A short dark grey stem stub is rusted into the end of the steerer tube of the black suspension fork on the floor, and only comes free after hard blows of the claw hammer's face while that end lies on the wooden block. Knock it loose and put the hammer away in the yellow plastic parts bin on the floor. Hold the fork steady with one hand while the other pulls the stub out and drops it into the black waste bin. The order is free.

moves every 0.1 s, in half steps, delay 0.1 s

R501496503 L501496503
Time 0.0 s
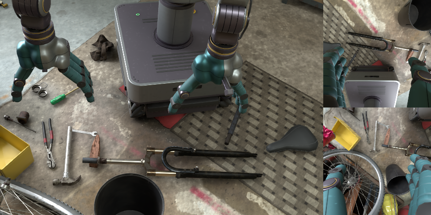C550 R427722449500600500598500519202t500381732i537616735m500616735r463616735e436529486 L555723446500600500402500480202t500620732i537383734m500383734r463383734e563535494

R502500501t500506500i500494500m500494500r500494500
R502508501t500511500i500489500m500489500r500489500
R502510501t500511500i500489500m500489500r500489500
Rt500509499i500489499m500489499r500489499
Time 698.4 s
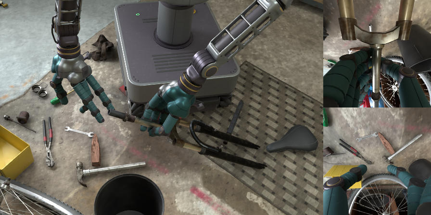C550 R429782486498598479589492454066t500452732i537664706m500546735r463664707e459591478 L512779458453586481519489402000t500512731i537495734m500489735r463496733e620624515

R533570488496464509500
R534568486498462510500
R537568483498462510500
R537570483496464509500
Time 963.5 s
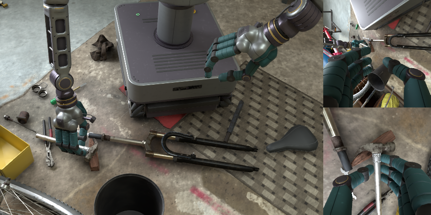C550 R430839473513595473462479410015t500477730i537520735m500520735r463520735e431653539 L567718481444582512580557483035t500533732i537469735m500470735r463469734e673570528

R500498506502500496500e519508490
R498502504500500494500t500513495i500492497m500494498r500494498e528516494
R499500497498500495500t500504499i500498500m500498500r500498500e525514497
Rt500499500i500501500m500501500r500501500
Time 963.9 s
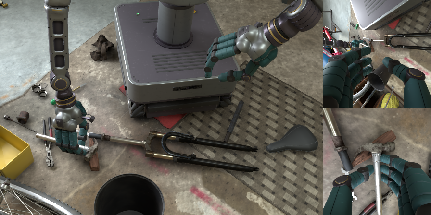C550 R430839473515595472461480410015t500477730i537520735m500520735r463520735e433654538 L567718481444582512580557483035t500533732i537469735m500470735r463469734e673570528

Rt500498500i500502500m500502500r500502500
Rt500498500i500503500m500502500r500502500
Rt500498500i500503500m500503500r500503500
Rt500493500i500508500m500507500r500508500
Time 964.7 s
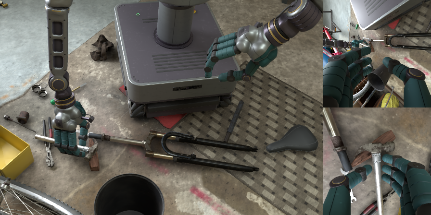C550 R430839473516595472461480410032t500468731i537529735m500528735r463529735e434654537 L568718481444582512580557483035t500533732i537469735m500470735r463469734e673570528

hold
hold
Rr500499500
hold
R499496502
hold
R499496502
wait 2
R498486504t500498500i500501500m500502500r500502500
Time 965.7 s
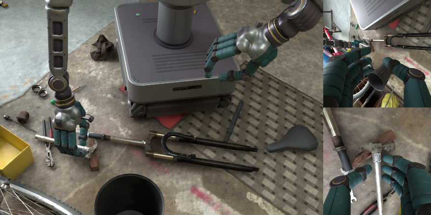C550 R430839473516595472461480410033t500468732i537530735m500529735r463529735e434655538 L567718481444582512580557483035t500533732i537469735m500470735r463469734e673570528

R497476507
R492462510
R494452510
R492438514
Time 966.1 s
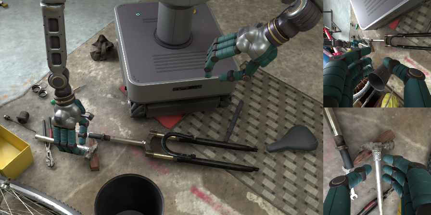C550 R429836474515595471461479410036t500467732i537530735m500531735r463531735e426649537 L567718481444582512580558483035t500533732i537469735m500470735r463469734e673570528

R492430519
R489426521
R489428521
R490438520
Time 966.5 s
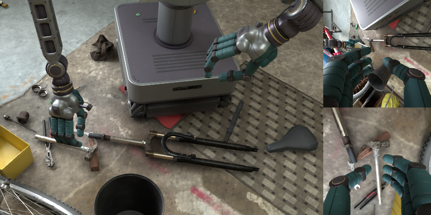C550 R428823478514595471461479411036t500466732i537530735m500531735r463531735e409635539 L567718481444582512580558483035t500533732i537469735m500470735r463469734e673570529

R492448514
R494470508
hold
R502498501
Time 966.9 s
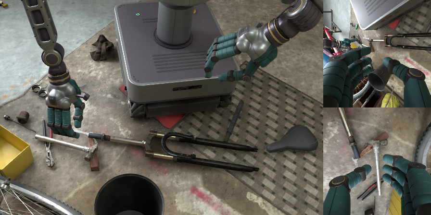C550 R426813481514595472461479410036t500466732i537530735m500531735r463531735e400625540 L567718481444582512580558483035t500533732i537469735m500470735r463469734e673570529

hold
hold
Rt500496502i500507502m500504501r500507502
Rt500481505i500528506m500525505r500530505
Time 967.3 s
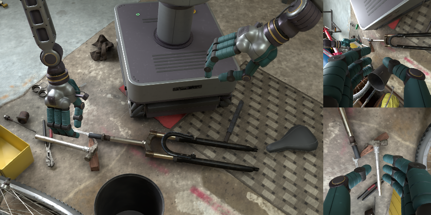C550 R426813481516595472461480410036t500466732i537530735m500531735r463531735e401626540 L567718481444582512580557483035t500533732i537469735m500470735r463469734e673570528

Rt500444508i500576503m500548505r500575503
Rt500427502i500605484m500571500r500605484
Rt500437496i500593474m500557496r500592474
Rt500462493i500553476m500540494
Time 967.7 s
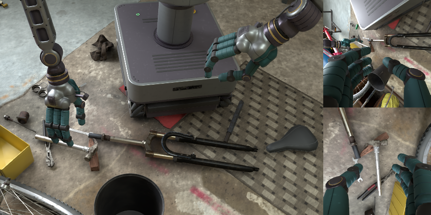C550 R426813481516595472461480410125t500423741i537599740m500576741r463600740e401626540 L567718481444582512580557483035t500533732i537469735m500470735r463469734e673570528

Rt500480494i500522486m500518496r500523485
Rt500489496i500517487r500516488
Rt500491497m500503499
Rt500499498m500500499 Lt500502500i500499500m500498500r500498500
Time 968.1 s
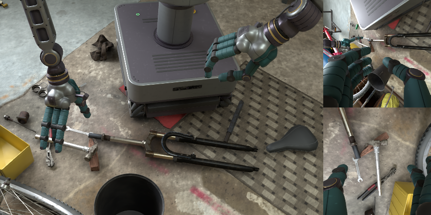C550 R426813481516595472461480410202t500384734i537656714m500616735r463656713e401626540 L567718481444582512580557483035t500533732i537469735m500470735r463469734e673570528

R507496503499498502500t500507499m500494499r500502498 L494502498496504500500t500508500i500493500m500492500r500493500
R517496505501496503500t500512500m500489500 L487506495492508499500t500510500i500490500m500490500r500490500
R527498507503496503500t500511500m500489500 L480512492487514499500i500492500
R532498507505496504500t500509500m500489500 L474516489484518498500
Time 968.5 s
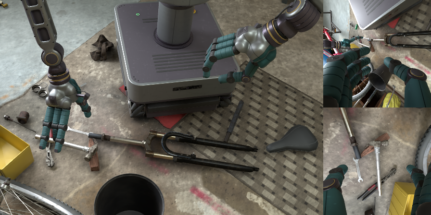C550 R427813481515595472462480410193t500388732i537663708m500610735r463662708e401625539 L566719480444582512579557479047t500539732i537464735m500464735r463464735e672571528

R540498512505494504500t500507500m500489500 L470520488480520496500
R545496512505492504500t500506499m500489499 L467520486478520495500
R548496515506490507500t500506499m500489499 L467520486477522497500
R550496514506490507500t500507500m500489500e529492449 L467520486477522497500
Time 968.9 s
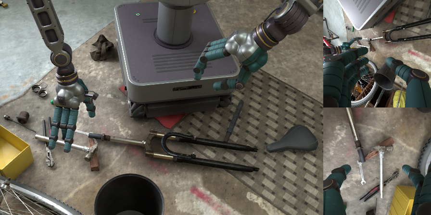C550 R435814483514596476466481408169t500398732i537663708m500595735r463661709e403624534 L561724478447584509576552461055t500543732i537460735m500460735r463459735e667573523

R555498514508490506500t500508500m500488500e535496447 L469522485477522497500
R552498515508490506500t500508500m500487500e540496445 L467520486477522497500
R555498514508490506500t500509500m500488500e547494439 L467520486477520497500
R554498516506490507500t500509500m500488500e548494440 L467520486477520497500
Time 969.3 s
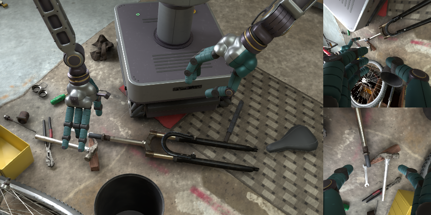C550 R445814486511597480473484405146t500406732i537663708m500581734r463661710e408623526 L554729474450586505569543442056t500543732i537460735m500459735r463459735e661575518

R554498516506490507500t500509500m500488500e553498440 L469522487478520495500
R554498516508490507500t500509500m500488500e557496441 L469520487478522495500
R555498514508490506500t500510500m500488500e560498443 L469520487479522498500
R552502515508490506500t500510500m500488500 L469522487479522498500
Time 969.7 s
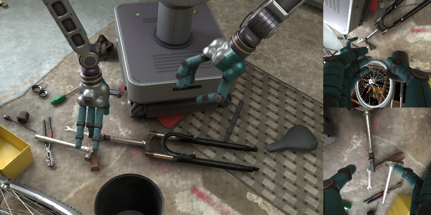C550 R455814489508598484480486403122t500416732i537663708m500566734r463661710e416623517 L547734471452588499559532426056t500543732i537460735m500459735r463459735e653575512

R545506512507492505500t500511500m500488500 L469522485477520497500
R537512509507494505500t500510500m500488500 L467520485477520497500
R527518507505496504500t500510500m500488500 L469522485478520495500
R520522504503496503500t500511500m500488500 L469524487478522495500
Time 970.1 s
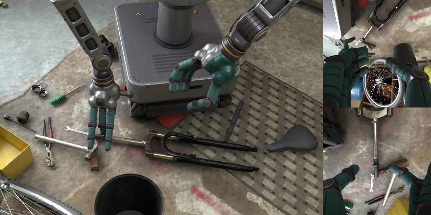C550 R464816492505599489486490401097t500427732i537663708m500552734r463661710e427624509 L540739468452588494547520414056t500543732i537460735m500459735r463459735e643576506

R509522499t500512500m500488500 L467518491481520499500e372454443
R507520499t500512500m500495500e521514496 L476514490484516498500e356448445
R503516499t500512500m500495500e519518501 L485510485484514496500e360456456
R502518501t500512500m500497500e519520506 L482510486485514494500e382476471
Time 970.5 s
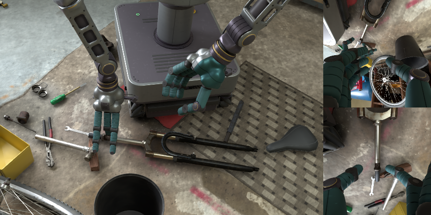C550 R467821492504599490488491401071t500440732i537663708m500539734r463661710e433628507 L534745466451587489535507406056t500543732i537460735m500459735r463459735e621569496

R503520499t500512500e523522507 L479514489484516496500e394492478
R503522499t500513500e521524506 L477516488484516496500e408502486
R501518498t500508500 L480514492486514497500
R500512500t500505499i500499500m500491498r500501499 L483510493489510495500
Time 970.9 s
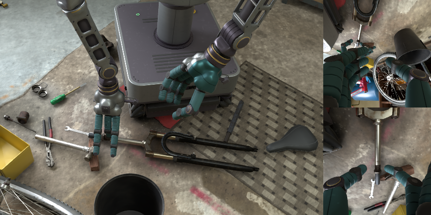C550 R468826492504599491488491401055t500453732i537663708m500536734r463661710e437632508 L529748463451586485524497403056t500543732i537460735m500459735r463459735e602566491

R500508500t500503500i500502498m500499500r500503497 L487506495491508496500
R499504497t500504499i500502498m500497499r500503497 L492504499
Rt500509498i500501499m500492498r500499500 L498500499496502498500
Rt500503500i500506495m500503501r500506495
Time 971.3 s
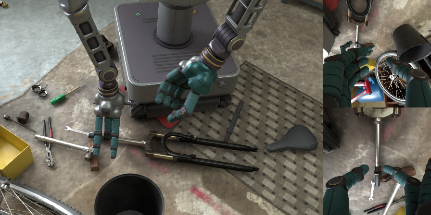C550 R468829491504599491488491401046t500459732i537660711m500533734r463660711e439634509 L527750461452586483517490402056t500543732i537460735m500459735r463459735e593567490

Rr500506494
Ri500506494r500508493
Rr500506494 L501498503
R501498503t500501500m500499500r500505496
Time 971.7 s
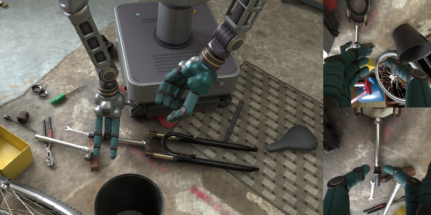C550 R468829491504599490488491401044t500462732i537663708m500535735r463659711e439634509 L527750461452586482517489402056t500543732i537460735m500459735r463459735e592567490

R498512499i500504497m500498500
R496534494499500497500t500504499i500503497m500493498r500501499
R497548492t500502500i500505495m500499500r500502498
R496550494t500503499i500501499m500495499r500499500
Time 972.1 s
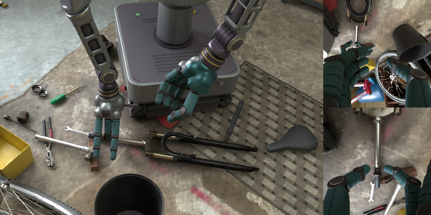C550 R467832491505599490488491401042t500463732i537662709m500533734r463663708e441637510 L527750461452586482517489402056t500543732i537460735m500459735r463459735e592567490

R500540494t500499501i500502498m500502501r500501499
R500530496497500501500t500500501i500501499r500501499
R501516498i500501499
Rt500501500
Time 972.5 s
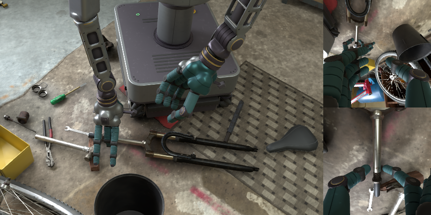C550 R467842489506599491488491401039t500464732i537663707m500532734r463664707e450646514 L527750461452586482517489402056t500543732i537460735m500459735r463459735e591567490

hold
hold
hold
R500500500
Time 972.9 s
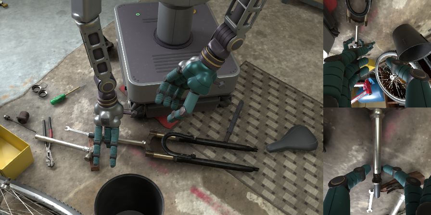C550 R467843489506599490488491401040t500464732i537664706m500532734r463664707e451647514 L527750461452586482517489402056t500543732i537460735m500459735r463459735e592567490

R500504500
R501506498
R501508498
R501510498
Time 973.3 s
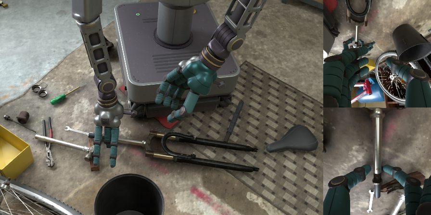C550 R467843490506599491488491401039t500465731i537664706m500532734r463664707e452647514 L527750461452586482517489402056t500543732i537460735m500459735r463459735e592567490

Rt500499501
hold
hold
R501500498t500498502
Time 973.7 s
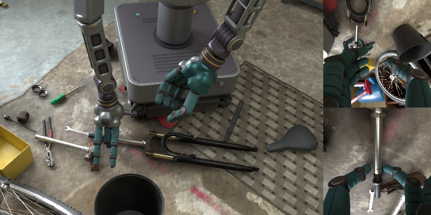C550 R467843490506599492488492401038t500466731i537664706m500532734r463664707e454647513 L527750461452586482517489402056t500543732i537460735m500459735r463459735e592567490

R502494496t500497502
R501492498
hold
Rt500501500
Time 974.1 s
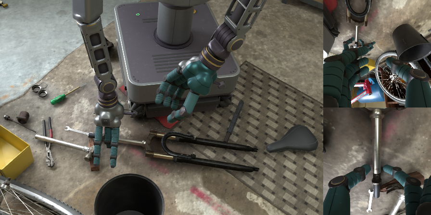C550 R468843489505599490488491401040t500464732i537664706m500532734r463664707e452646513 L527750461452586482517489402056t500543732i537460735m500459735r463459735e592567490

hold
Rt500501499
Rt500507499m500495500
hold
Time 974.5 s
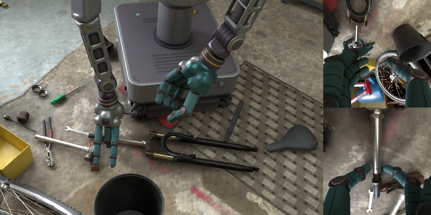C550 R467843489506599490488491401040t500464732i537664706m500532734r463664707e451646514 L527750461452586482517489402056t500543732i537460735m500459735r463459735e592567490

Rm500495500
Rt500505500m500495500
Rt500504500m500495500
Rt500504500m500495500
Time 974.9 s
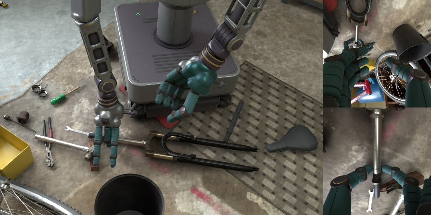C550 R467843489506599490488490401028t500471732i537664706m500527735r463664707e450647514 L527750461452586482517489402056t500543732i537460735m500459735r463459735e592567490

Rt500499500m500495500
Rt500503499i500499501m500495498
Rt500510496i500492506m500485494r500493506
Rt500518493i500490508m500476489r500490508
Rt500520492i500490508m500473488r500490508
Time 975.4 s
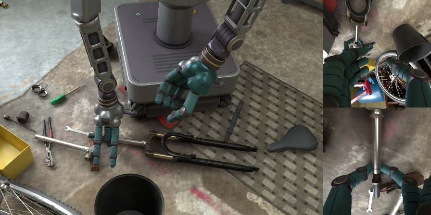C550 R467843489506599490488490401022t500472732i537662708m500522734r463663708e450647514 L527750461452586482517489402056t500543732i537460735m500459735r463459735e592567490

Rt500519493i500490508r500490508
Ri500490507r500490507
Ri500489507r500489507
Ri500489507r500489507
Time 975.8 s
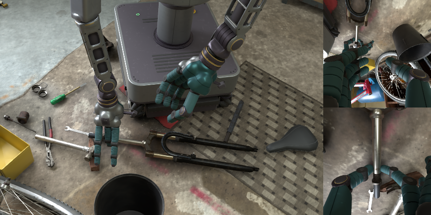C550 R467843489506599490488490401020t500474731i537649718m500522734r463652717e450647515 L527750461452586482517489402056t500543732i537460735m500459735r463459735e592567490

Ri500489507r500489507
R500494500i500489506r500489507
R499492497i500489506
R500492496503498499500i500489506r500489507
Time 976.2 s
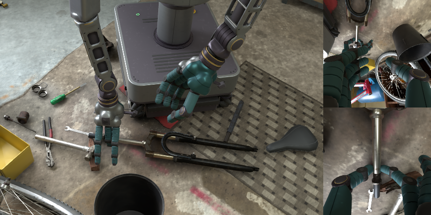C550 R467843489505599488488489401020t500474731i537636726m500522734r463647719e449647515 L527750461452586482517489402056t500543732i537460735m500459735r463459735e592567490

R499492493
R498490488i500495502r500489507
R497490486505498498500r500489506
R497490486505496498500r500489506
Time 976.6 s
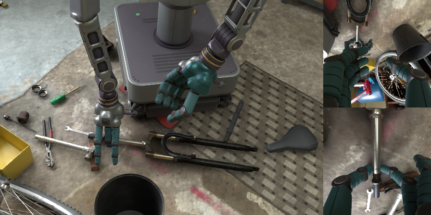C550 R467842487505599487489488401020t500473731i537625732m500521734r463642723e449647515 L527750461452586482517489402056t500543732i537460735m500459735r463459735e592567490

R496490488r500489506
R497492492508496497500r500489506
R499492493508496497500
R500494496508496497500r500490505
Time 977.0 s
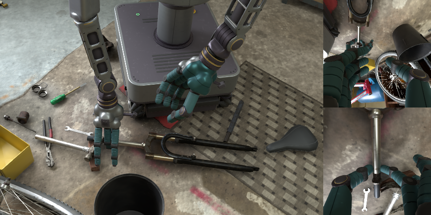C550 R467841484504599486490487401020t500473731i537624732m500521734r463634727e449646514 L527750461452586482517489402056t500543732i537460735m500459735r463459735e592567490

R498496499
R499496502
hold
hold
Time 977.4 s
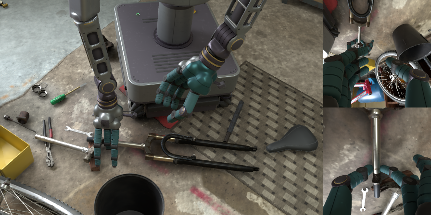C550 R467841483504599486490486401020t500473732i537624732m500521734r463629730e449646514 L527750461452586482517489402056t500543732i537460735m500459735r463459735e592567490

hold
R500496500500500500500
hold
hold
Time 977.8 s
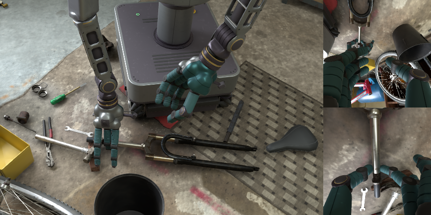C550 R466841483503599484489484402019t500473732i537625732m500521734r463627731e448646515 L527750461452586482517489402056t500543732i537460735m500459735r463459735e592567490

hold
hold
R500496500500500500500
hold
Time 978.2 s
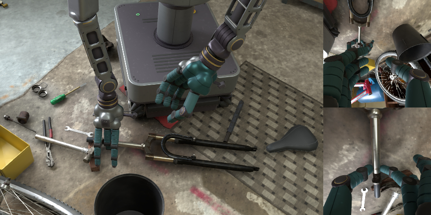C550 R466841483503599484490485402019t500473732i537625732m500521734r463627731e448646515 L527750461452586482517489402056t500543732i537460735m500459735r463459735e592567490

hold
hold
R500496500500500500500
hold
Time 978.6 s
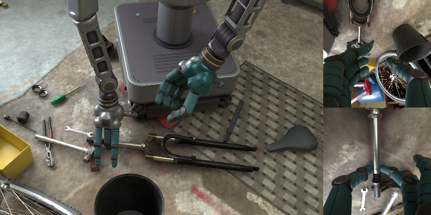C550 R466841483503599484490484402019t500473732i537625732m500521734r463626731e447646516 L527750461452586482517489402056t500543732i537460735m500459735r463459735e592567490

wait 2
Rt500518493m500478490r500498501
Rt500508497m500490496r500499500
Rt500499500m500500501r500499500
Rm500501500r500499500
R500496500t500498500m500501500r500500501
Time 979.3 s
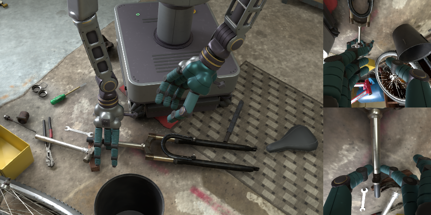C550 R466841483503599483490484402022t500472732i537625732m500522734r463626731e447646516 L527750461452586482517489402056t500543732i537460735m500459735r463459735e592567490

Rt500499500m500502499
Rt500499500
Rr500499500
Rr500500499
Rt500500499
Rr500499500
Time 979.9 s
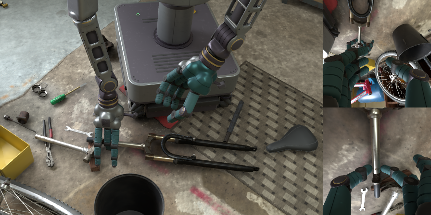C550 R466841483503599483490484402026t500470732i537625732m500524734r463627731e447646516 L527750461452586482517489402056t500543732i537460735m500459735r463459735e592567490

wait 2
R500494504500492500500t500498500m500502500
R501492507500484500500
R498492504500476500500t500499500r500499501
R497494501500474500500i500518491m500503500r500516492
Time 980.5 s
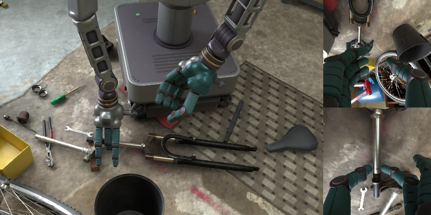C550 R467840483504599484496484401029t500468731i537625732m500525734r463626731e447646516 L527750461452586482517489402056t500543732i537460735m500459735r463459735e592567490

R495496502500472500500i500527485m500503501r500522488
R496498505502474501500t500500501i500526485r500522487
R497502507506482500500i500521485r500521485
R499504502509494504500i500514489r500517487
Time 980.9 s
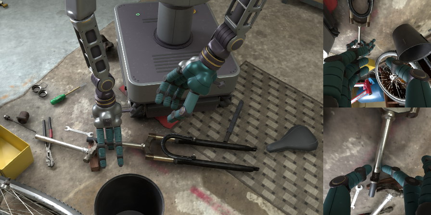C550 R466840484507599485515484402032t500468731i537648719m500528734r463645721e447645515 L527750461452586482517489402056t500543732i537460735m500459735r463459735e592567490

R499504497507500503500i500510492r500513490
R500502496
R498500499i500502498
Ri500501499
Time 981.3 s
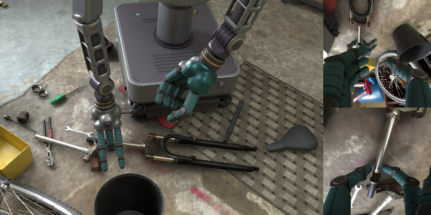C550 R466842483507599489518488402033t500468732i537663708m500529735r463663707e454646512 L526750461452586482517489402056t500543732i537460735m500459735r463459735e591567490

hold
Rr500500499
hold
Rt500506500m500495500r500501499
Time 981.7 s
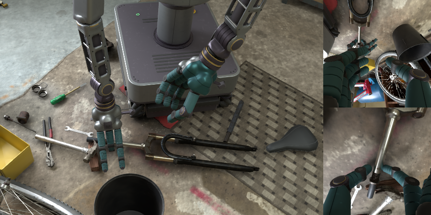C550 R466842483506599489518488402033t500468732i537664707m500529735r463663708e455646512 L527750461452586482517489402056t500543732i537460735m500459735r463459735e592567490

hold
Rt500506500m500495500
Rt500506500m500499500
Rt500506500
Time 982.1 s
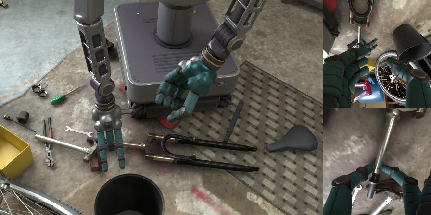C550 R466842483506599489518488402024t500473732i537664707m500526735r463665706e455646512 L527750461452586482517489402056t500543732i537460735m500459735r463459735e592567490

Rt500504499i500499501m500493498r500499501
Rt500510495i500494505m500481493r500492507
R500496500t500516492i500490508m500471488r500490508
Rt500518492i500490508m500470487r500490508
Rt500518493i500490508r500490508
